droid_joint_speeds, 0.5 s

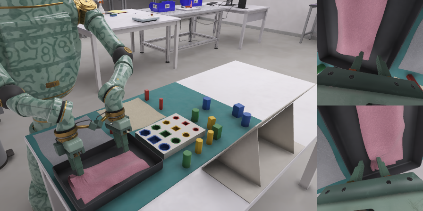R joints 41 -9 -12 68 140 111 69, 580 -111 787, 20 0 -98, 98 -1 20, 38. L joints 63 9 -69 62 72 -92 -14, 584 68 787, 21 0 -98, -98 1 -21, 38. Torso joints 321. Base. Camera 1198 -311 1367, -64 59 -49, 67 74 1

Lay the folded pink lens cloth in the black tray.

[0.02, 0.04, -0.07, 0.10, 0.00, 0.13, -0.02, 0.65, 0.04, 0.04, 0.00, 0.11, 0.06, -0.09, 0.08, 0.65, -0.022, 0.000, 0.000, 0.000]
